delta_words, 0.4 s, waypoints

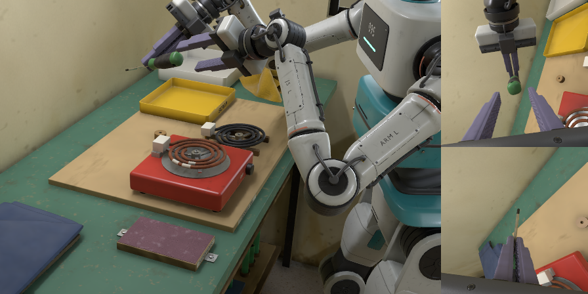R -152 465 1315, -71 66 -24, 62 75 24, 5. L -45 410 1210, -70 38 61, 62 75 24, 55. Base. Camera 714, 2 46 89, 100 -4 0

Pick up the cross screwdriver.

R right 0 tipaway 0 close 5 L left 57 down 31 away 51 tipaway 1 tipright 1 B500500500
